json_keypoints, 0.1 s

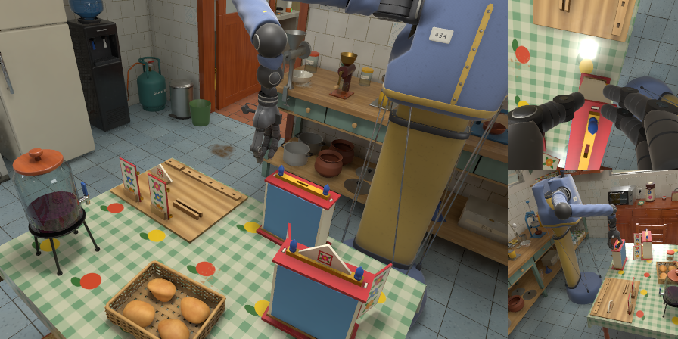R 605 -435 298, 2 2 -100, -100 -1 -2, 23, tips 0 -24 176, 15 23 178, -15 22 178. Base. Camera 1488 9 880, -74 -40 -55, -50 86 6
{"arm": {"points": [602.7, -436.7, 418.1, 626.5, -434.5, 298.5, 583.0, -435.1, 297.8], "thumb": [0.0, -23.6, 176.5], "index": [15.2, 22.5, 177.9], "middle": [-15.2, 22.1, 178.5]}, "base": [0.0, 0.0, 0.000]}

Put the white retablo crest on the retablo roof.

{"arm": {"points": [603.1, -497.3, 399.0, 626.2, -496.2, 279.2, 582.5, -496.2, 278.8], "thumb": [0.0, -23.3, 176.4], "index": [15.2, 22.9, 177.9], "middle": [-15.2, 21.8, 178.4]}}
